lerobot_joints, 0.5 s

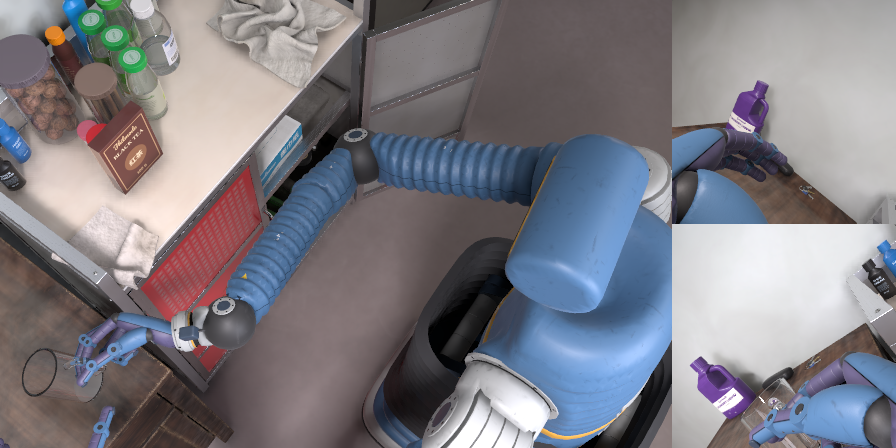R joints 75 -8 -75 100 -5 -58 152, 590 519 1009, 12 99 -6, 99 -12 -1, 0, tips 25 40 144, 16 45 136, 7 55 142, -9 29 61. L joints 23 53 49 133 62 -90 89, 509 587 1169, 78 -52 -34, -57 -82 -3, 116, tips 15 27 139, 23 -111 142, 6 -111 142, -11 -111 137. Torso joints 222. Camera 150 465 2085, 24 -33 -91, -81 -58 0
{"right_j1.pos": 75.5, "right_j2.pos": -8.5, "right_j3.pos": -75.1, "right_j4.pos": 99.5, "right_j5.pos": -5.0, "right_j6.pos": -58.3, "right_j7.pos": 152.1, "right_grip.pos": 0, "right_thumb_x.pos": 24.6, "right_thumb_y.pos": 39.9, "right_thumb_z.pos": 144.2, "right_index_x.pos": 15.8, "right_index_y.pos": 45.4, "right_index_z.pos": 136.4, "right_middle_x.pos": 6.9, "right_middle_y.pos": 54.6, "right_middle_z.pos": 142.3, "right_ring_x.pos": -8.7, "right_ring_y.pos": 28.8, "right_ring_z.pos": 61.3, "left_j1.pos": 23.3, "left_j2.pos": 52.8, "left_j3.pos": 49.2, "left_j4.pos": 132.9, "left_j5.pos": 61.6, "left_j6.pos": -89.9, "left_j7.pos": 89.0, "left_grip.pos": 100, "left_thumb_x.pos": 15.1, "left_thumb_y.pos": 26.8, "left_thumb_z.pos": 138.8, "left_index_x.pos": 23.1, "left_index_y.pos": -110.9, "left_index_z.pos": 142.2, "left_middle_x.pos": 6.0, "left_middle_y.pos": -110.8, "left_middle_z.pos": 142.1, "left_ring_x.pos": -10.6, "left_ring_y.pos": -111.5, "left_ring_z.pos": 137.5, "t1.pos": 221.6}

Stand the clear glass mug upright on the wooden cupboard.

{"right_j1.pos": 79.7, "right_j2.pos": -11.9, "right_j3.pos": -82.1, "right_j4.pos": 93.7, "right_j5.pos": -9.8, "right_j6.pos": -62.4, "right_j7.pos": 162.4, "right_grip.pos": 0, "right_thumb_x.pos": 21.0, "right_thumb_y.pos": 54.5, "right_thumb_z.pos": 141.7, "right_index_x.pos": 18.8, "right_index_y.pos": 29.7, "right_index_z.pos": 128.3, "right_middle_x.pos": 8.1, "right_middle_y.pos": 62.6, "right_middle_z.pos": 145.7, "right_ring_x.pos": -9.1, "right_ring_y.pos": 28.8, "right_ring_z.pos": 61.3, "left_j1.pos": 23.4, "left_j2.pos": 52.8, "left_j3.pos": 49.1, "left_j4.pos": 132.9, "left_j5.pos": 61.6, "left_j6.pos": -90.0, "left_j7.pos": 89.1, "left_grip.pos": 100, "left_thumb_x.pos": 15.0, "left_thumb_y.pos": 26.8, "left_thumb_z.pos": 138.8, "left_index_x.pos": 23.1, "left_index_y.pos": -110.9, "left_index_z.pos": 142.2, "left_middle_x.pos": 6.0, "left_middle_y.pos": -110.8, "left_middle_z.pos": 142.1, "left_ring_x.pos": -10.6, "left_ring_y.pos": -111.5, "left_ring_z.pos": 137.5, "t1.pos": 221.7}
